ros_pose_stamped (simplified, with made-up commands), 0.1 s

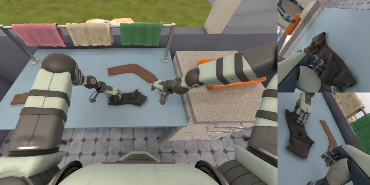R 469 -102 926, 0 0 -100, 82 57 0, 60, tips 13 3 105, 18 75 106, 3 75 106, -10 76 102. L 501 158 817, 1 0 -100, -13 99 -1, 50, tips 13 -8 105, 18 -70 105, 3 -71 106, -11 -71 102. Base. Head 0 57. Camera 125 0 1478, 54 0 -84, 0 -100 0
right_pose: {position: {x: 0.4687, y: -0.1017, z: 0.9258}, orientation: {x: -0.464, y: -0.886, z: 0.000, w: 0.002}}
right_gripper: {position: 0.0599}
right_thumb: {thumb_x: 0.0125, thumb_y: 0.0028, thumb_z: 0.1046}
right_index: {index_x: 0.0175, index_y: 0.0753, index_z: 0.1055}
right_middle: {middle_x: 0.0033, middle_y: 0.0753, middle_z: 0.1055}
right_ring: {ring_x: -0.0104, ring_y: 0.0760, ring_z: 0.1020}
left_pose: {position: {x: 0.5012, y: 0.1576, z: 0.8174}, orientation: {x: -0.067, y: 0.998, z: -0.003, w: 0.005}}
left_gripper: {position: 0.0499}
left_thumb: {thumb_x: 0.0126, thumb_y: -0.0082, thumb_z: 0.1049}
left_index: {index_x: 0.0176, index_y: -0.0702, index_z: 0.1052}
left_middle: {middle_x: 0.0033, middle_y: -0.0711, middle_z: 0.1057}
left_ring: {ring_x: -0.0109, ring_y: -0.0706, ring_z: 0.1024}
base: {forward: 0.0000, left: 0.0000, turn_left: 0.000}
head: {pan: 0.000, tilt: 1.000}

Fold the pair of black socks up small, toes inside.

right_pose: {position: {x: 0.4689, y: -0.1017, z: 0.9257}, orientation: {x: -0.464, y: -0.886, z: 0.000, w: 0.002}}
right_gripper: {position: 0.0600}
right_thumb: {thumb_x: 0.0125, thumb_y: 0.0026, thumb_z: 0.1045}
right_index: {index_x: 0.0175, index_y: 0.0752, index_z: 0.1054}
right_middle: {middle_x: 0.0034, middle_y: 0.0755, middle_z: 0.1055}
right_ring: {ring_x: -0.0104, ring_y: 0.0761, ring_z: 0.1019}
left_pose: {position: {x: 0.5004, y: 0.1576, z: 0.8147}, orientation: {x: -0.067, y: 0.998, z: -0.003, w: 0.005}}
left_gripper: {position: 0.0505}
left_thumb: {thumb_x: 0.0127, thumb_y: -0.0083, thumb_z: 0.1049}
left_index: {index_x: 0.0176, index_y: -0.0703, index_z: 0.1052}
left_middle: {middle_x: 0.0033, middle_y: -0.0713, middle_z: 0.1057}
left_ring: {ring_x: -0.0109, ring_y: -0.0708, ring_z: 0.1024}
base: {forward: 0.0000, left: 0.0001, turn_left: 0.000}
